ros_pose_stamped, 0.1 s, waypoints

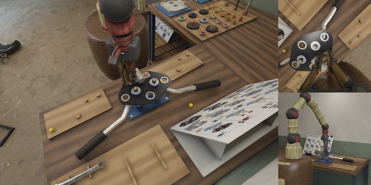R 446 -95 990, -1 0 -100, -63 -78 1, 14. Camera 807 -196 1422, -54 20 -82, 43 90 -7
pose: {position: {x: 0.4455, y: -0.0955, z: 0.9900}, orientation: {x: 0.943, y: -0.334, z: -0.003, w: 0.002}}
gripper: {position: 0.0136}

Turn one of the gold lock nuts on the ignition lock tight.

pose: {position: {x: 0.4438, y: -0.0965, z: 0.9895}, orientation: {x: 0.891, y: -0.455, z: -0.001, w: 0.002}}
gripper: {position: 0.0082}
